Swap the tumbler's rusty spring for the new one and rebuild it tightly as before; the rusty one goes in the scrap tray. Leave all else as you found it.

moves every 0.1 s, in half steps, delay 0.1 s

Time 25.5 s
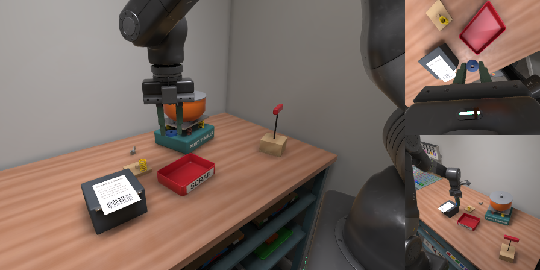C525 R481560366500600500598500518029e529434325

R499576433
R500582443
R502590455
R502594469
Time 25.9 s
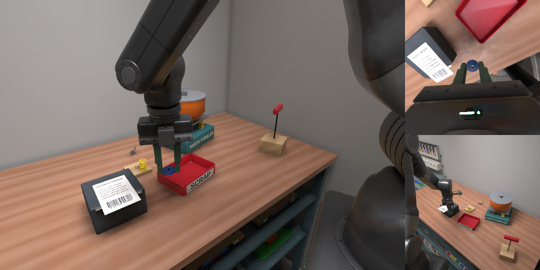C525 R480576354500600500598500518029e521438323

R501596482
R501592494
R501570498
R503544499
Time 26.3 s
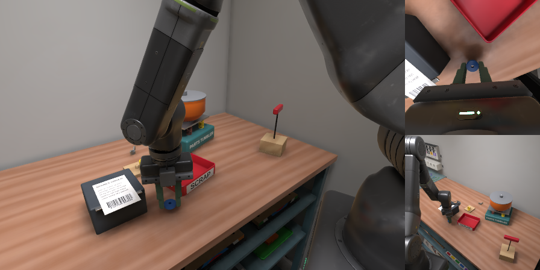C525 R480598351500600500598500518029e502453327

R503518499
R502504501
hold
hold
hold
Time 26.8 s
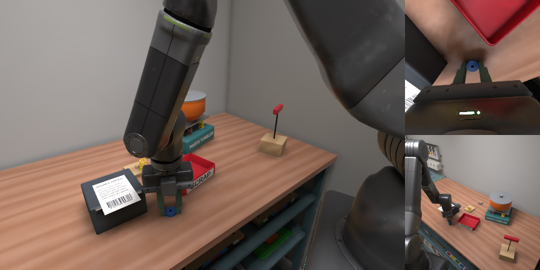C525 R480601351500600500598500518029e500455328

hold
hold
R503498502
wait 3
R501500498500500500519
hold
hold
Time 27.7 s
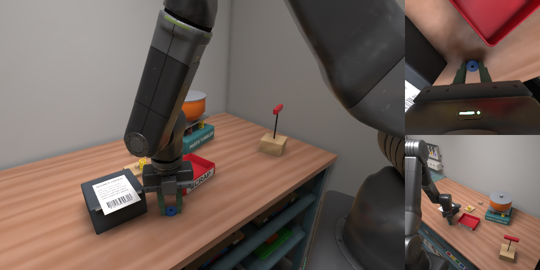C525 R480601351500600500598500518029e500455328

R502498501
hold
hold
hold
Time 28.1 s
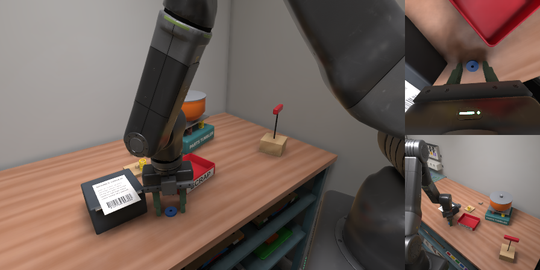C525 R480601351500600500598500518048e500455328

hold
R503466499
R502430501
R503412515
R502412536
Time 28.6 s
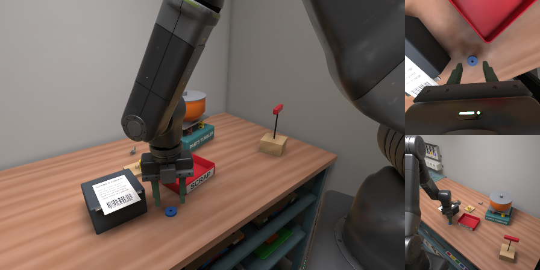C525 R480591352500600500598500518048e506449326

R503416559
R503422575
R502430584
R503434587
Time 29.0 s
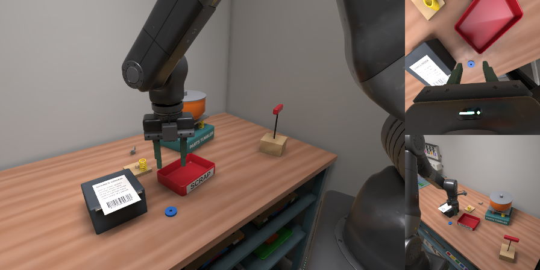C525 R481573366500600499598500518048e520440329

R502438589
R503442592
R504446594
R503450596
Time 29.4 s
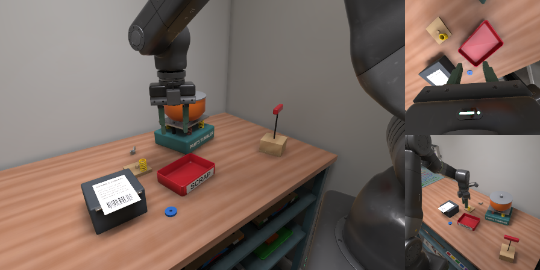C525 R481558389500600499598500518048e527438337

R504452597
R503454599
R503458599
R502462600
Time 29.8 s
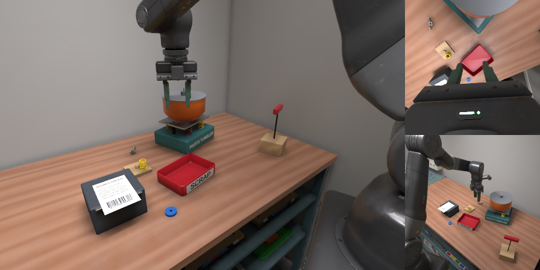C525 R481548411500600499598500518048e528442347

R503466603
R503470603
R503476603
R503484603
